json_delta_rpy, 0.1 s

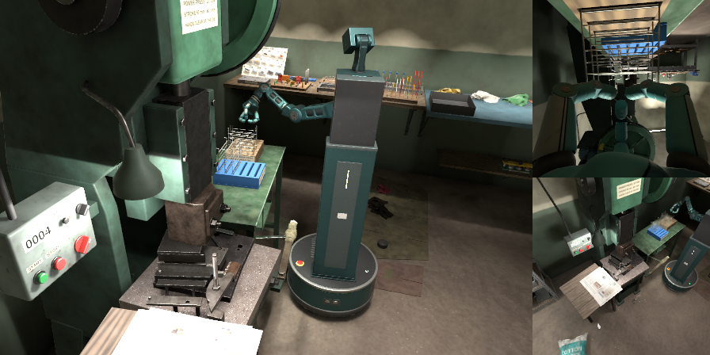R 180 565 1009, -90 7 -44, -30 -82 48, 15, tips 0 -16 137, 14 8 136, -14 8 136. Base. Camera -1839 174 1754, 87 12 -47, 15 -99 3

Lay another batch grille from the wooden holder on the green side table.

{"arm": {"position": {"x": 1.3, "y": -0.1, "z": -2.6}, "rotation": {"roll": 0.5, "pitch": -0.9, "yaw": 0.8}, "grip": 0.11}}
